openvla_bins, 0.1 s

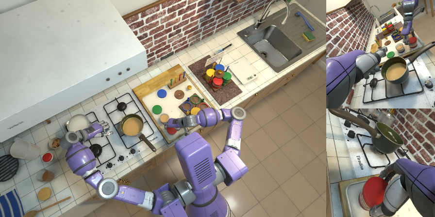R 63 141 1384, -1 39 92, -97 -24 9, 66, tips 13 6 124, 25 87 125, 6 86 124, -10 43 56. L -351 152 1141, 8 35 93, -66 72 -21, 0, tips 65 -95 80, 23 -80 105, 5 -84 111, -13 -79 106. Base. Camera 1411, 1 -40 -92

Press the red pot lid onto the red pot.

127 126 125 128 128 128 139 126 107 130 130 138 128 128 137 129 128 128 128 128 128 128 128 128 128 0 128 128 128 128 128 128 128 128 128 128 128 128 128 128 128
